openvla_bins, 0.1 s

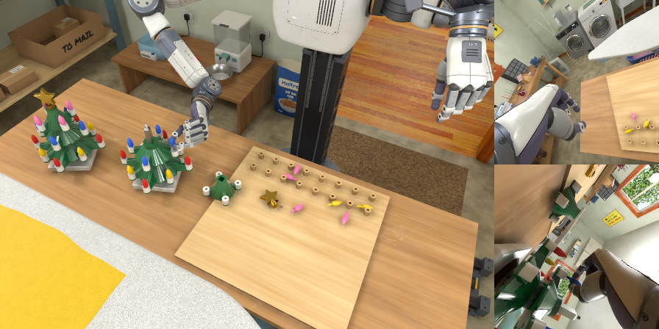R -197 -60 992, -74 50 -45, 67 56 -49, 3, tips 16 34 124, 16 59 125, 7 45 63, -10 43 56, -22 42 51. L 377 -107 714, 0 67 74, 8 -74 67, 11, tips 15 -29 124, 15 -66 125, 6 -44 74, -10 -40 66, -21 -39 60. Base. Camera 843, 0 -67 -74

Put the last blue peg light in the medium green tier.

128 130 130 128 128 128 0 128 128 128 128 128 128 128 128 128 128 128 128 128 128 128 128 128 128 128 128 128 30 128 128 128 128 128 128 128 128 128 128 128 128 128 128 128 128 128 128
